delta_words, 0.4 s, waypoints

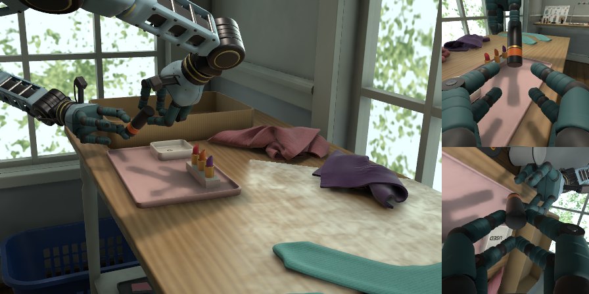R -127 231 985, -60 65 47, -49 -76 43, 17, tips 19 -16 130, 19 17 131, -19 5 127, -19 -5 127. L -217 283 1031, 79 7 -61, -62 0 -79, 36, tips 19 26 131, 19 -26 131, -19 -26 131, -19 26 131. Camera 1126, 0 29 96, 100 -2 0

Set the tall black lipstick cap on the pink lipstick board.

R right 0 close 15t500528485i500457470m500472479r500528479 L right 26 down 4 near 21t500500500i500500500m500500500r500500500
